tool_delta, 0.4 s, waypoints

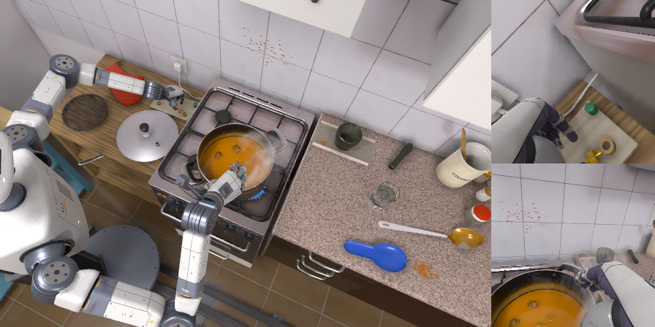R -32 899 405, -14 81 56, 81 -23 54, 96, tips 15 -12 123, 21 106 124, 4 106 125, -13 107 122, -28 104 102. L -271 1256 940, 0 100 0, -61 0 -80, 17, tips 15 -25 125, 15 -68 125, 6 -44 74, -10 -41 66, -22 -39 59. Base. Camera 1326, 4 89 45, 100 -5 0

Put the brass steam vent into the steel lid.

R500500500500500500500t500500500i500500500m500500500r500500500 L501502545500500497499t500500500i500500500m500500500r500500500l500500500 B500500500
